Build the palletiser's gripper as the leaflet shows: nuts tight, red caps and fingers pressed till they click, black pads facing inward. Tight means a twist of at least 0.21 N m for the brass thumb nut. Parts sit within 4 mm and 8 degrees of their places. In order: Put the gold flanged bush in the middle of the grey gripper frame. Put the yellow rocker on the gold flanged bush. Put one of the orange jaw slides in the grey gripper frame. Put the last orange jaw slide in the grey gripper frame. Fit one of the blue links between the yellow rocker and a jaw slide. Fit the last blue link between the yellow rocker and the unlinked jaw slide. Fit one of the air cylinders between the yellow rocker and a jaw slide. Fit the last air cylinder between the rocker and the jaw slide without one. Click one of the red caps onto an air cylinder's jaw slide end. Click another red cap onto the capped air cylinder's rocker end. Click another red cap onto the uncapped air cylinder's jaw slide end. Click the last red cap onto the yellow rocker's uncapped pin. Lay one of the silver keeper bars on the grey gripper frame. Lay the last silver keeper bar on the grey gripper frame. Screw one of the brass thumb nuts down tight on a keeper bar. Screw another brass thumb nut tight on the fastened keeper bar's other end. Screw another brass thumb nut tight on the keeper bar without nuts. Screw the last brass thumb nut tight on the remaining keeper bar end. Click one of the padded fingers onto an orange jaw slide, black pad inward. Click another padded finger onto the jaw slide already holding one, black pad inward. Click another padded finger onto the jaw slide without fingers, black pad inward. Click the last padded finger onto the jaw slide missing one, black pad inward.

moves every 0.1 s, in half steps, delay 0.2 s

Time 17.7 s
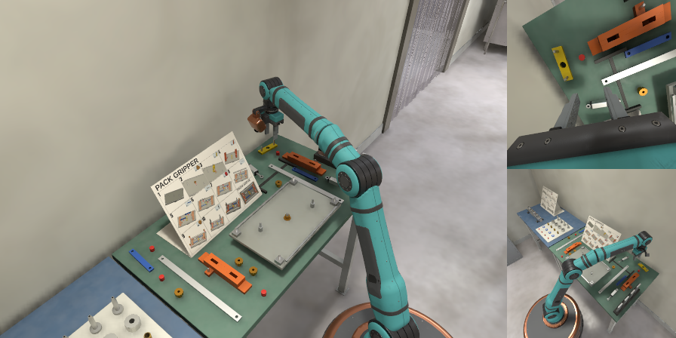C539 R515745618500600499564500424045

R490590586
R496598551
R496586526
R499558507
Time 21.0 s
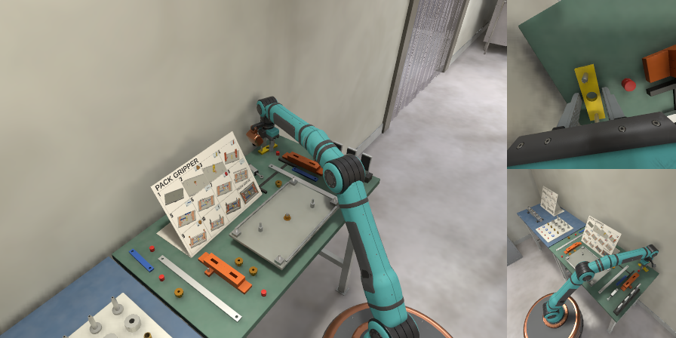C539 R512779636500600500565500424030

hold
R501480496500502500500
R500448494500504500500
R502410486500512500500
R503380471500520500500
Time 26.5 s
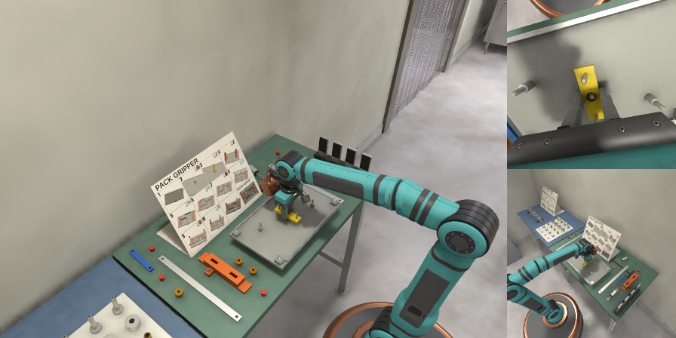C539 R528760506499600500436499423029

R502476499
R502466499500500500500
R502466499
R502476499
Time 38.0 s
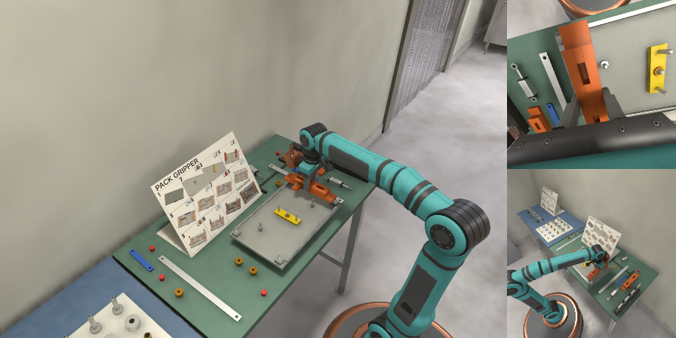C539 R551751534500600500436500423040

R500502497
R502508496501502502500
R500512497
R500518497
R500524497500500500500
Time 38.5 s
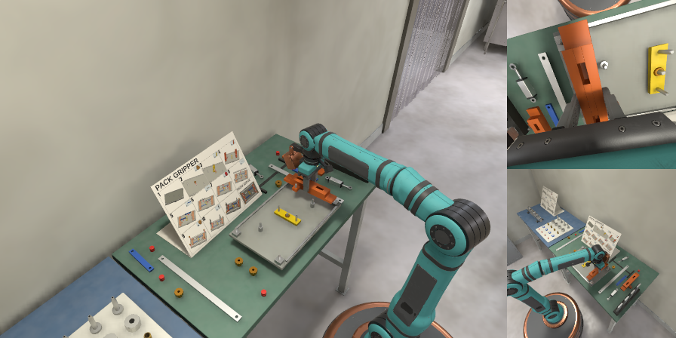C539 R551752534500600500436500423040

R502532499
R502534499
R502532499
R500528497
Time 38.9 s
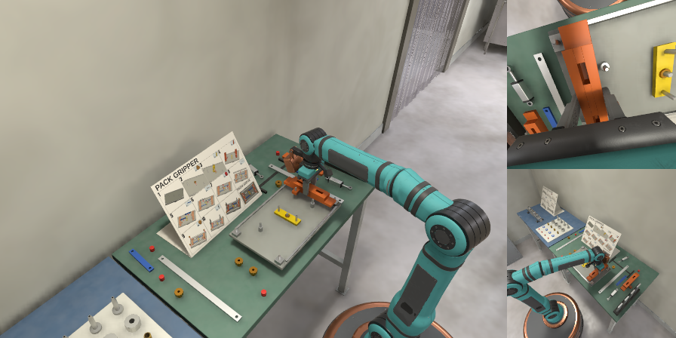C539 R551757534500600500436500423040

R500518497
hold
hold
hold
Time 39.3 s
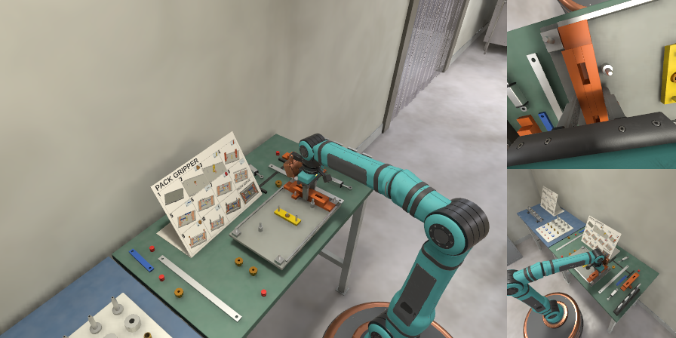C539 R550762534500600500436500423040

R502500499500500500514
hold
R502500499
hold
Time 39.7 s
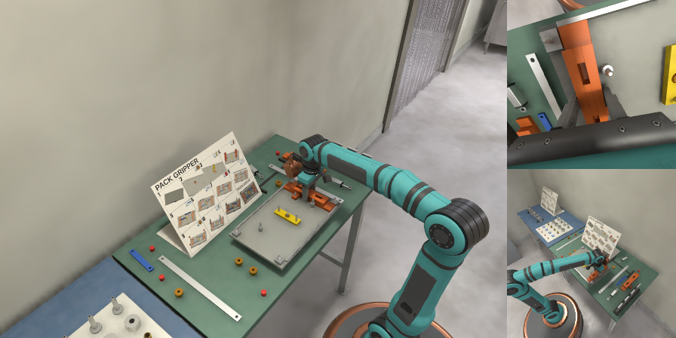C539 R551762534500600500436500423054

R502486499
R502464499
R501436504
R502412514
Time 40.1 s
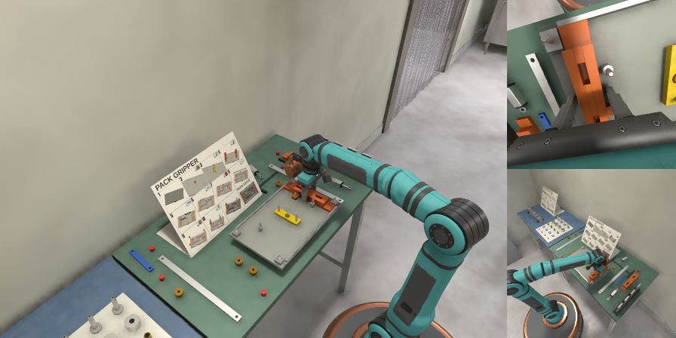C539 R551762534500600500436500423054

R505406540
R508414572
R509432602
R509454620
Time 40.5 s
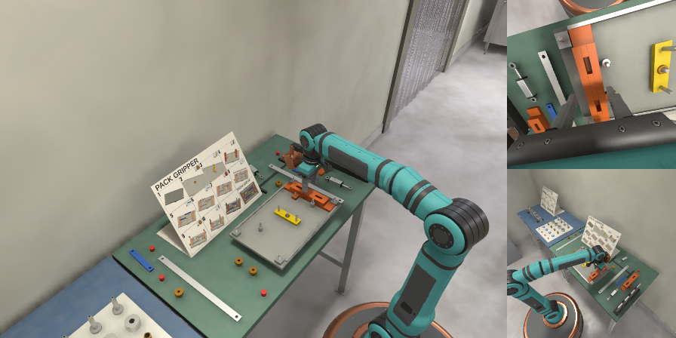C539 R551748537500600500436500423054

R511472632
R512486636
R512494636
R513498635
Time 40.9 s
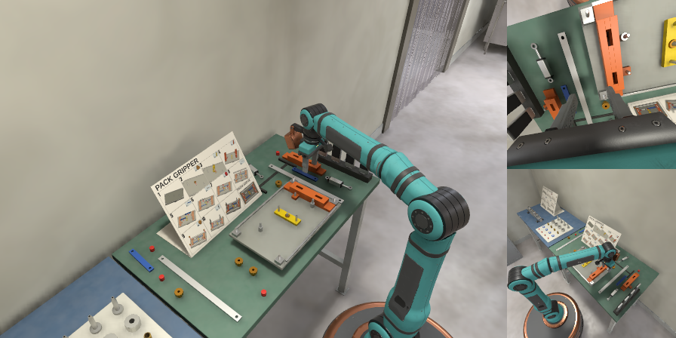C539 R552740557500600500436500423054

R512504633
R511514632
R510534624502498499503
R510560612
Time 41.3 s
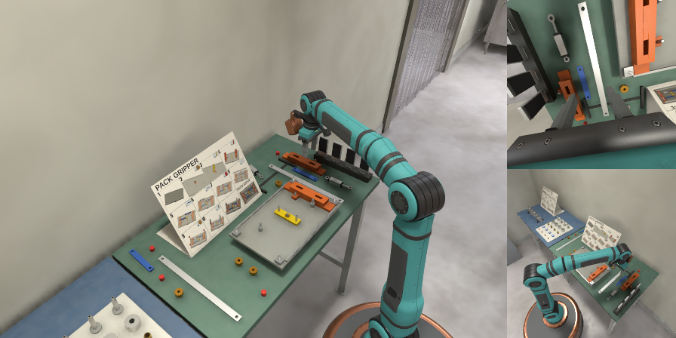C539 R554741580500600499436499423054

R509586589
R505606563
R503610539
R502600519
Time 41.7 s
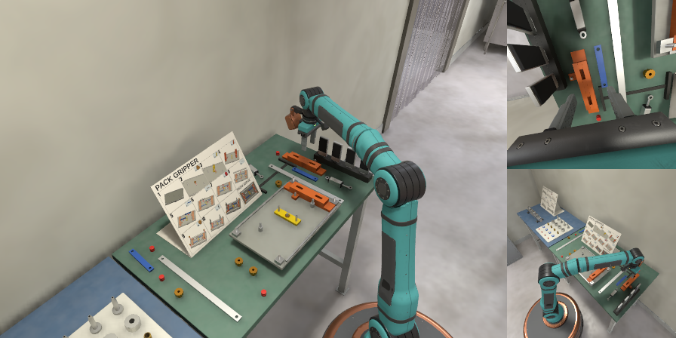C539 R556751599500600499437500423057

R502574506501500502500
R502542499
R500516497
hold
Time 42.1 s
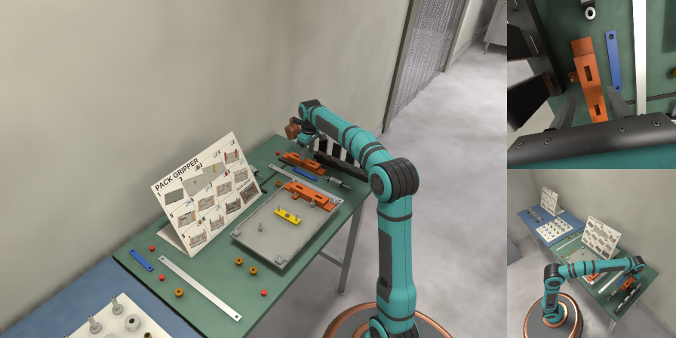C539 R556768603500600500437500423057

hold
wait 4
R499496496
hold
hold
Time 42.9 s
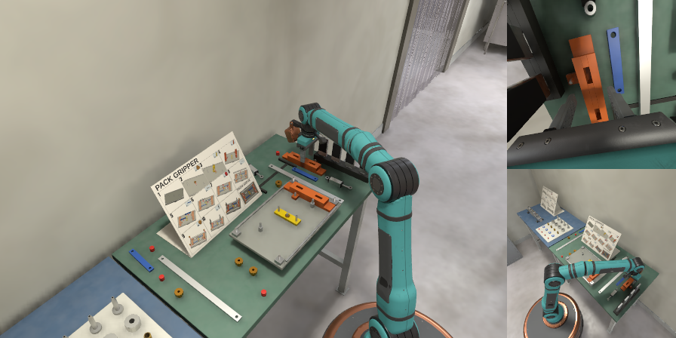C539 R556769603500600500437500423057

hold
hold
R499518498
R499538498
R499548498
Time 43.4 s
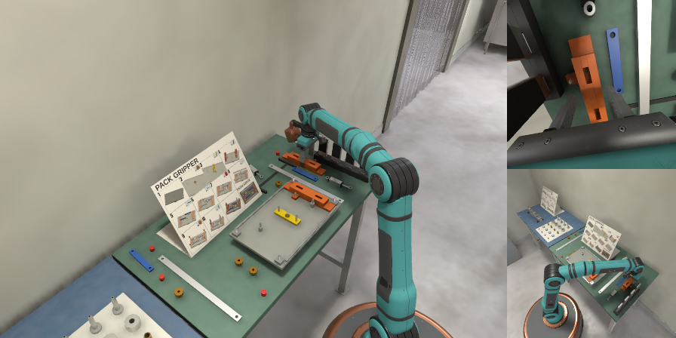C539 R556769603500600500437500423057

R499540498
R500522497
hold
R500500497
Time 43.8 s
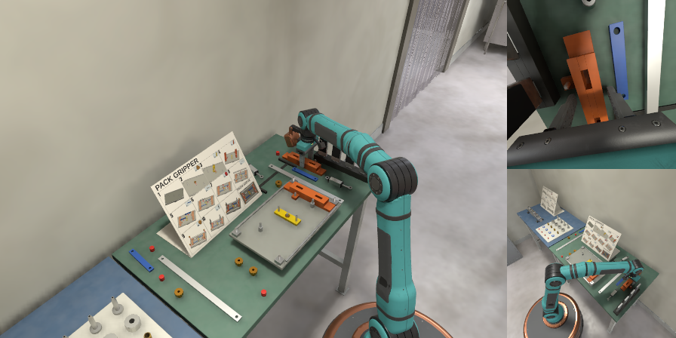C539 R556777603500600500437500423057

hold
R500496497500500500492
hold
hold
hold
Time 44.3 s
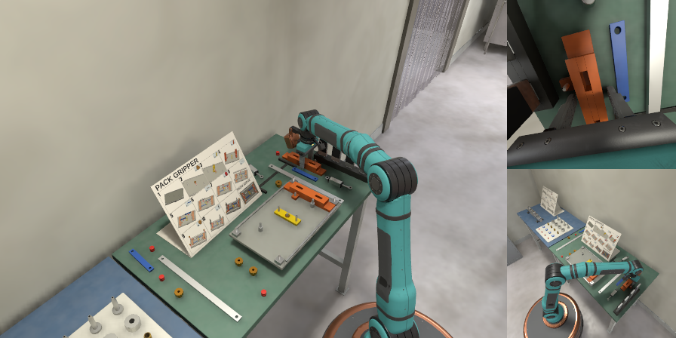C539 R556777603500600500437500423049

R499498498500500500477
hold
hold
hold
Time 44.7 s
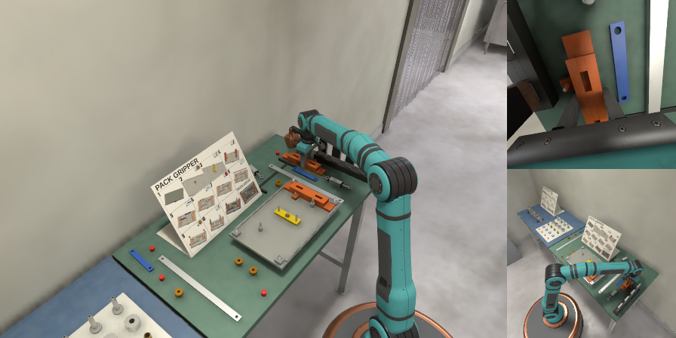C539 R556777603500600500437500423040

R500482497
R500452497
R501414494
R498380488
R493364475
R484364459
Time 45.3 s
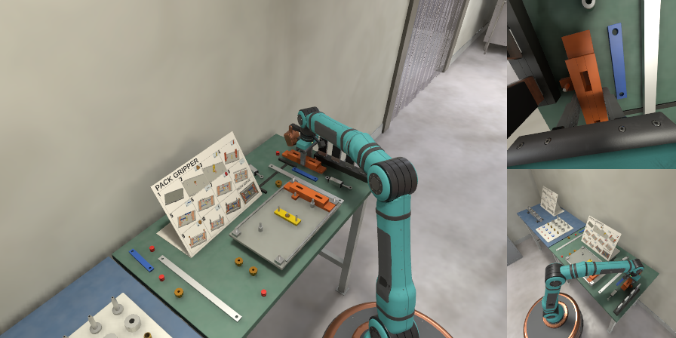C539 R555770603500600499437500423040

R475378435
R467396413
R459420394
R456446381
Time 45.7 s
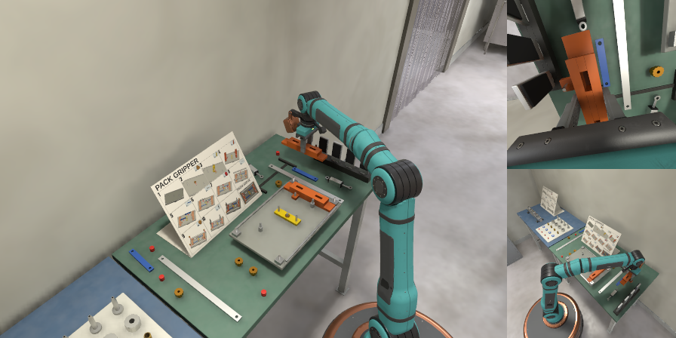C539 R553749595500600500436500423040

R453468373
R452482369
R451490367
R451492367
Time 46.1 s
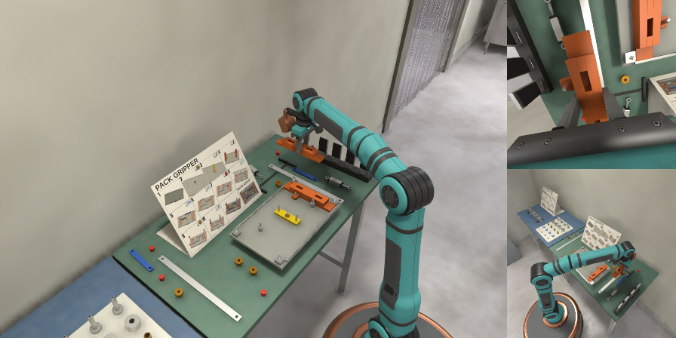C539 R545740576500600500437500423040

R451494367
R451496367
R451496367
R451496367
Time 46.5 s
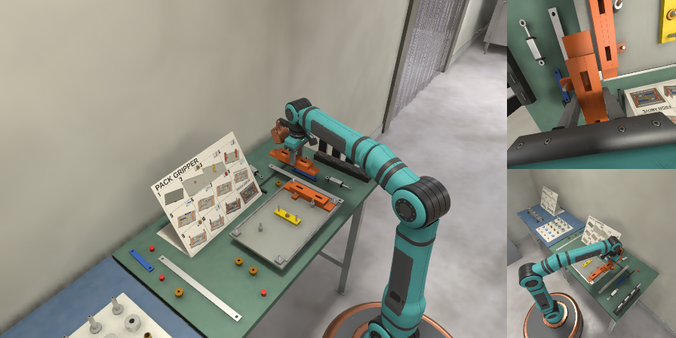C539 R537740554500600500437500423040

R451496367
R451496367
R451496367
R449496368
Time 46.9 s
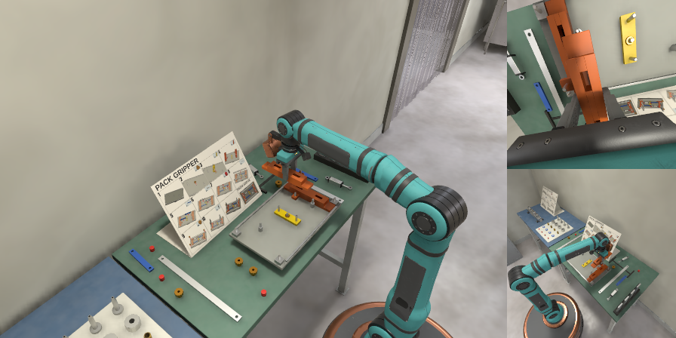C539 R529740533500600500437500423040

R451496367
R451496367
R451496367
R452500369
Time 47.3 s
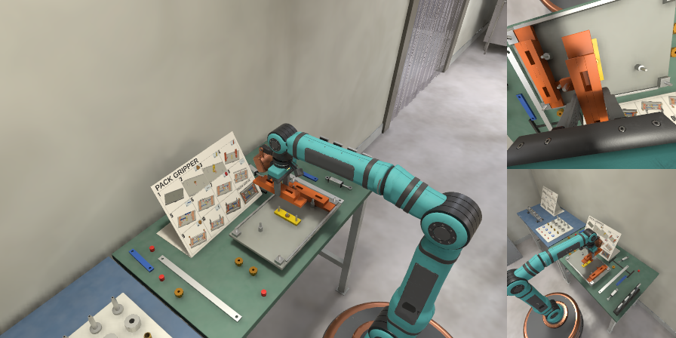C539 R520740511500600500437500423040

R450508370
R453520373
R458534389
R470548419
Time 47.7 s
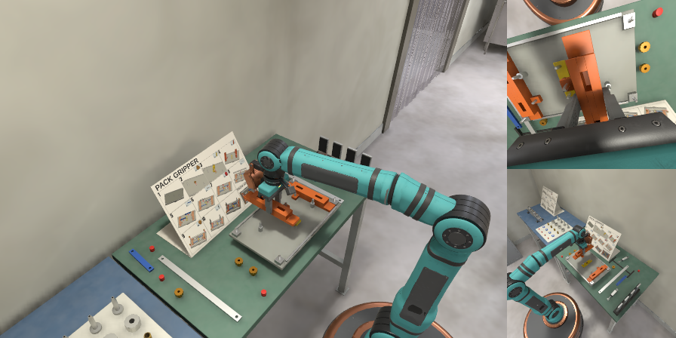C539 R512741489500600500437500423040

R484548451
R494534477
hold
hold
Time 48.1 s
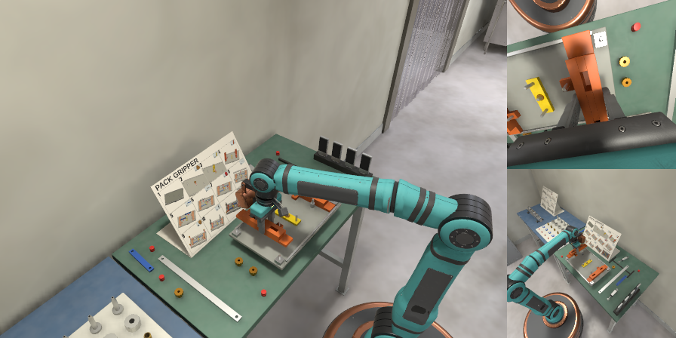C539 R507749476500600500437500423040

hold
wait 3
R503496503
hold
hold
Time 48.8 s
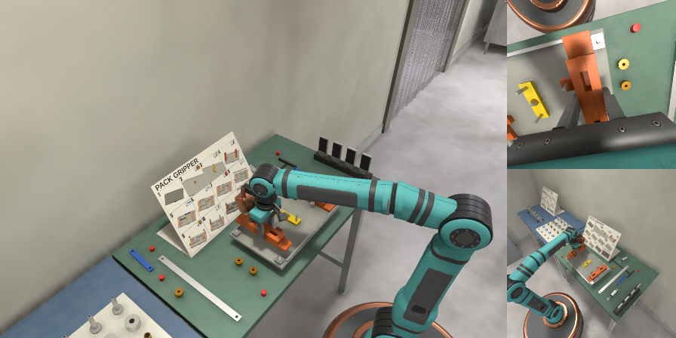C539 R507750476500600500437500423040

R503496500
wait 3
R502498499
R503500500
R503506500
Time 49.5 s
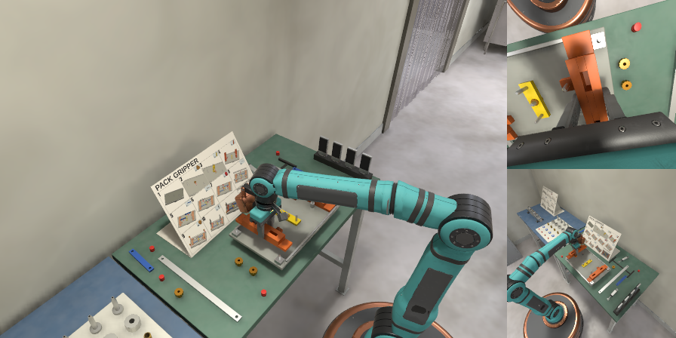C539 R507751476500600500437500423040

R503512500
R502520499
R502526499
R502530499
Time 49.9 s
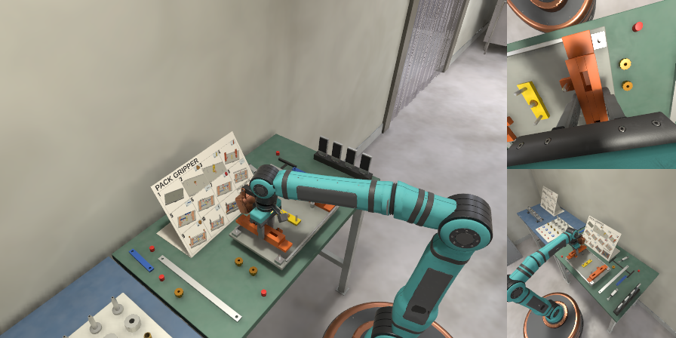C539 R507753476500600499437500423040

R503532500
R503532500
R503526500
R502516499
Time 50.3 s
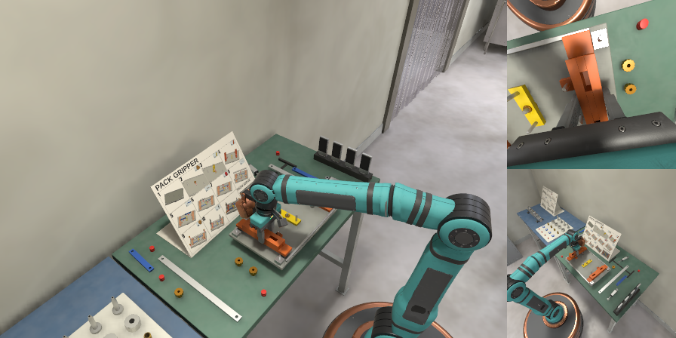C539 R507759476500600500437500423040

hold
hold
hold
R503500500500500500514
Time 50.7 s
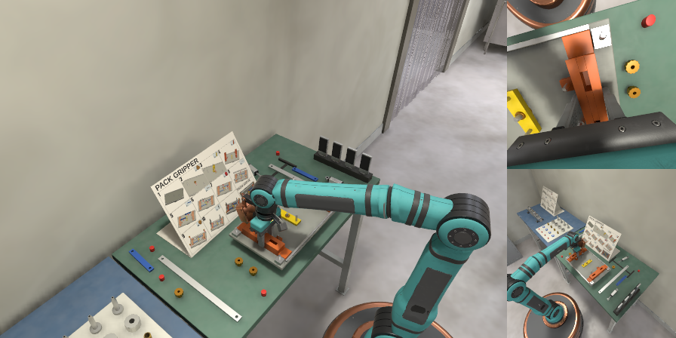C539 R507762476500600500437500423040

hold
hold
hold
R502494499
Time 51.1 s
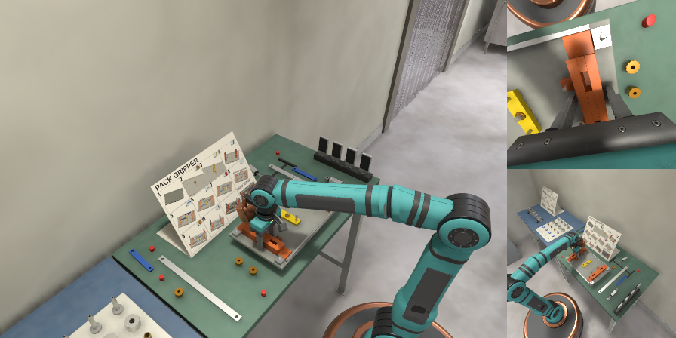C539 R507762476500600500437500423054

R502474499
R501450502
R508426516
R516414536500500500497
R530420566
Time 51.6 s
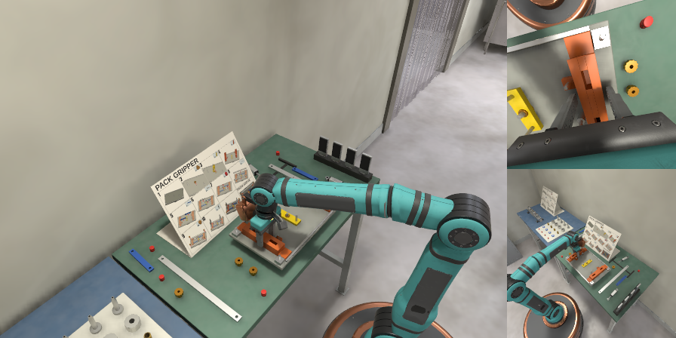C539 R507758476500600500437500423054

R542436592
R550458614
R555476623
R554488626
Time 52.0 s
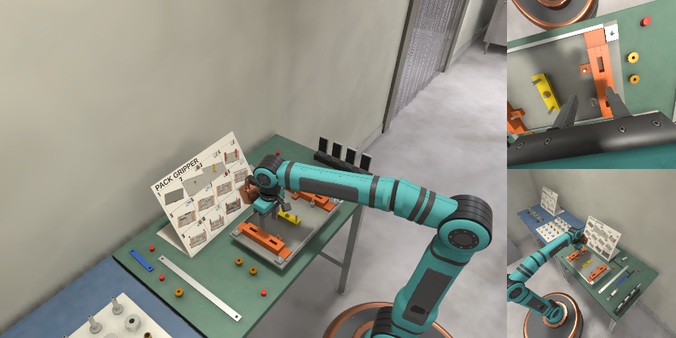C539 R512745488500600499437499423051

R556494628502500499496
R556496628
R557498629
R557500629
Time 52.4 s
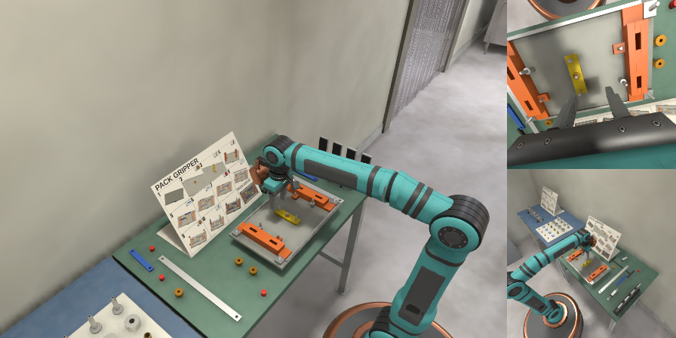C539 R521743509500600499436499423047

R557500629503500500496
R556498628
R556500628
R556500628
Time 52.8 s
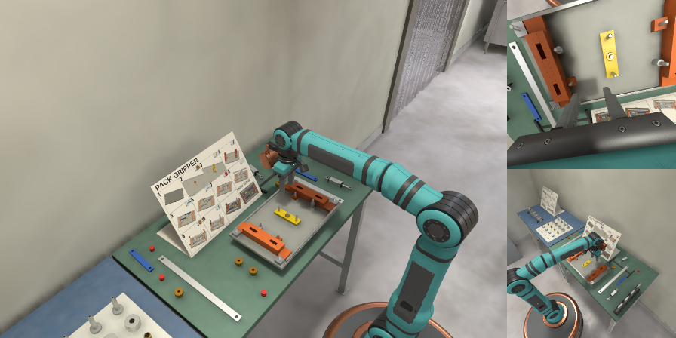C539 R530743530499600499436499423043

R556500628502502499497
R556500628
R556502627
R555510626
